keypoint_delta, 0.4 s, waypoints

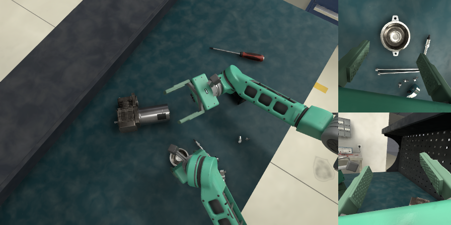R -8 785 323, -82 -26 -51, -42 -33 84, 90. L 24 954 184, -17 94 29, 82 -3 58, 90. Base. Camera 1033, -3 93 36, 100 3 0

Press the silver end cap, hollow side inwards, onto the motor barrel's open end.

R500500500 L484564528498502496495496500
